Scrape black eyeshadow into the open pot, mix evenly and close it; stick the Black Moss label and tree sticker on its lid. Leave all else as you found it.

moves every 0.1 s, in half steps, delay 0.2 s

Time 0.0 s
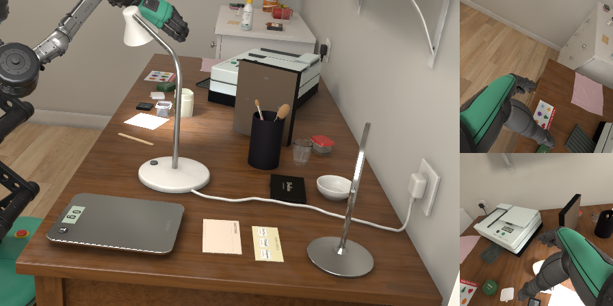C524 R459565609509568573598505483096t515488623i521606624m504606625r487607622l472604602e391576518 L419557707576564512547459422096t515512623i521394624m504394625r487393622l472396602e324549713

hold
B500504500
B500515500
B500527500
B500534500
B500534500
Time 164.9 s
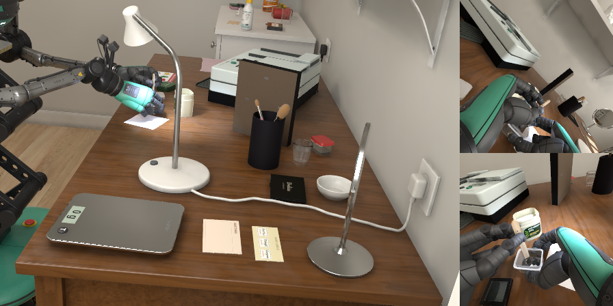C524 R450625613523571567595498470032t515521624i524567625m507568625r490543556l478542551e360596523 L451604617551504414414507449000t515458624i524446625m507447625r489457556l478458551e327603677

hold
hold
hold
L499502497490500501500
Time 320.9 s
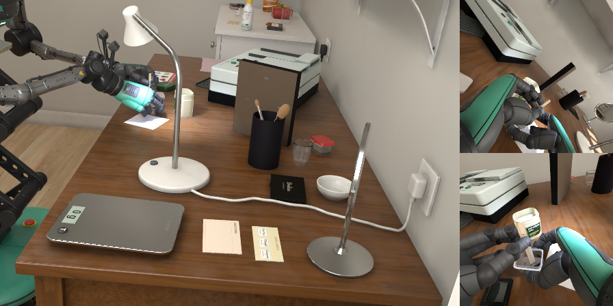C524 R450625613523571567595499469032t515521624i524567625m507568625r490543556l478542551e363593521 L448604614548510413413499451000t515458624i524446625m507447624r489457556l478458551e332600689

hold
hold
hold
hold
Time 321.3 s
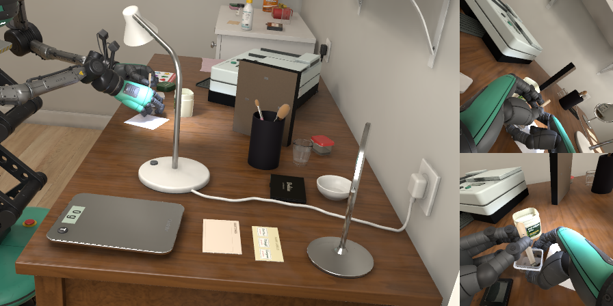C524 R450625613523571567595499469032t515521624i524567625m507568625r490543556l478542551e363593521 L448604614548510413413499451000t515458624i524446625m507447624r489457556l478458551e332600689

hold
hold
hold
Lt501483493m499508496
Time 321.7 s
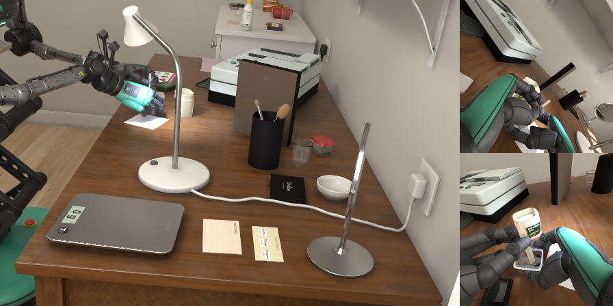C524 R450625613523571567595499469032t515521624i524567625m507568625r490543556l478542551e363593521 L448604614548510413413499451000t515458624i524446625m507447624r489457556l478458551e332600689

hold
hold
hold
hold
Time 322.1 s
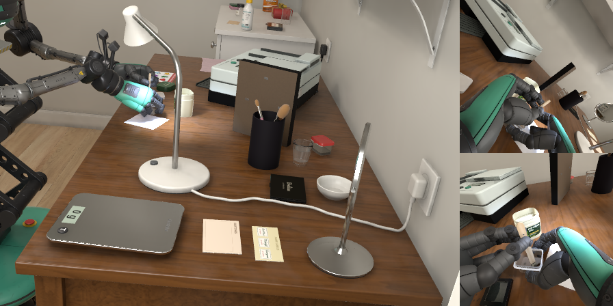C524 R450625613523571567595499469032t515521624i524567625m507568625r490543556l478542551e363593521 L448604614548510413413499451000t515458624i524446625m506447624r489457556l478458551e332600689

hold
hold
hold
hold
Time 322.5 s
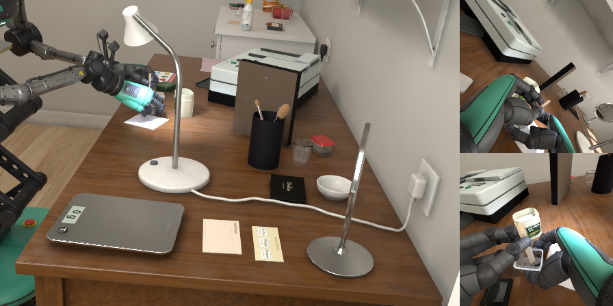C524 R450625613523571567595499469032t515521624i524567625m507568625r490543556l478542551e363593521 L448604614548510413413499451000t515458624i524446625m506447625r489457556l478458551e332600689

hold
hold
hold
hold
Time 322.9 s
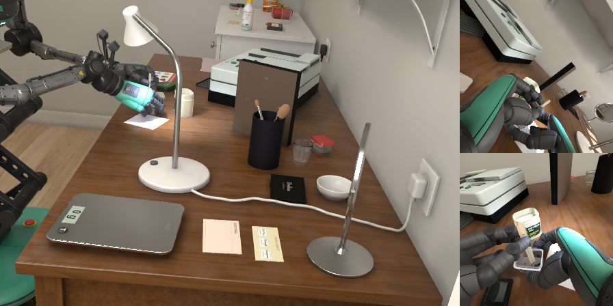C524 R450625613523571567595499469032t515521624i524567625m507568625r490543556l478542551e363593521 L448604614548510413413499451000t515458624i524446625m506447625r489457556l478458551e332600689

hold
hold
hold
hold
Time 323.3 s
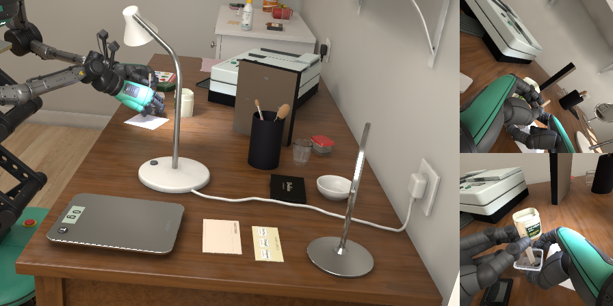C524 R450625613523571567595499469032t515521624i524567625m507568625r490543556l478542551e363593521 L448604614548510413413499451000t515458624i524446625m506447625r489457556l478458551e332600689

hold
hold
hold
hold
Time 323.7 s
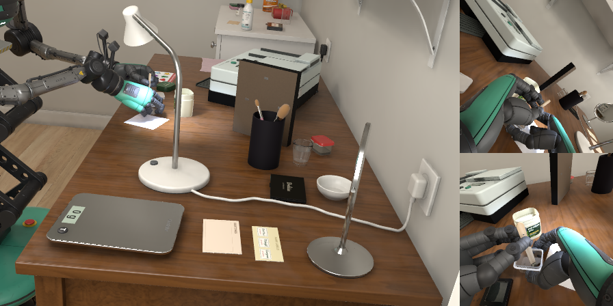C524 R450625613523571567595499469032t515521624i524567625m507568625r490543556l478542551e363593521 L448604614548510413413499451000t515458624i524446625m506447625r489457556l478458551e332600689

hold
hold
hold
hold
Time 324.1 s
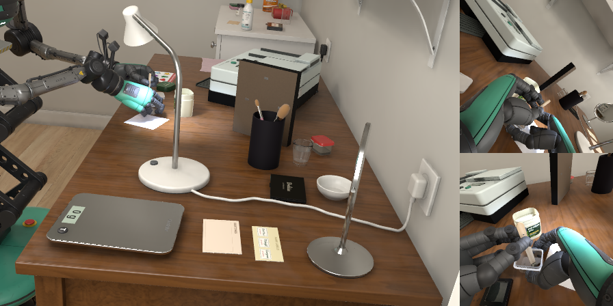C524 R450625613523571567595499469032t515521624i524567625m507568625r490543556l478542551e363593521 L448604614548510413413499451000t515458624i524446625m506447625r489457556l478458551e332600689

hold
hold
hold
hold
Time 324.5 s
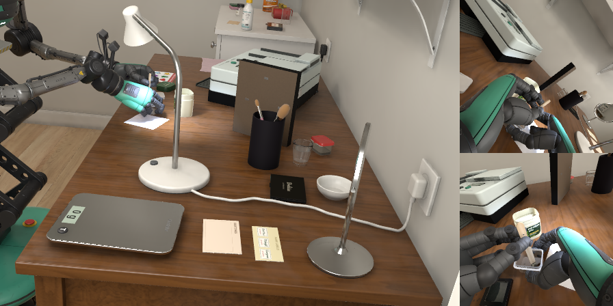C524 R450625613523571567595499469032t515521624i524567625m507568625r490543556l478542551e363593521 L448604614548510413413499451000t515458624i524446625m506447625r489457556l478458551e332600689

hold
L502484504
L505464507
L506450510e530480545
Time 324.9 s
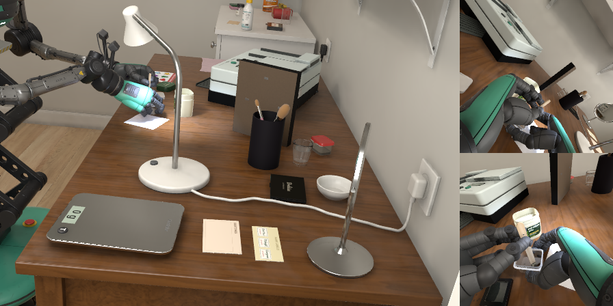C524 R450625613523571567595499469032t515521624i524567625m507568625r490543556l478542551e363593521 L448604614548510413413499451000t515458624i524446625m506447625r489457556l478458551e332600689

L504446516e531474550
L501460538
L500478560
L499488573
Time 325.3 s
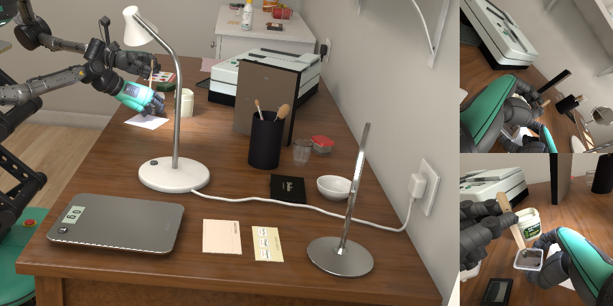C524 R450625613523571567595499469032t515521624i524567625m507568625r490543556l478542551e363594521 L449594617548510413413499451000t515458624i524446625m506447625r489457556l478458551e338596698

R499498502 L500490576
R500488500504500498500 L502492577
R498478499509500496500 L500494572
R499474497520500493500 L500496544
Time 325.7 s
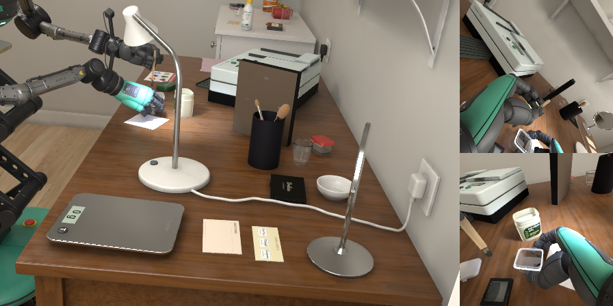C524 R450625613523571567595499469032t515521624i524567625m507568625r490543556l478542551e363594521 L449591633548510413413499451000t515458624i524446625m506447624r489457556l478458551e334588708

R500472496529500489500
R499474495534500489500
R500472496536500489500 L500500500
R499476497535500488500 Lt500483493m499507497
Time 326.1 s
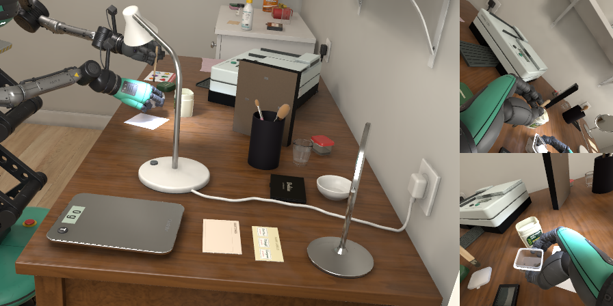C524 R450619613527557578595498469032t515521624i524567625m507568625r490543556l478542551e359594519 L450590641548510413413499452000t515458624i524446625m506447624r489457556l478458551e331583713

R499482497532500488500
R499486497531500490500
R499488497533500491500
R499488497534500489500
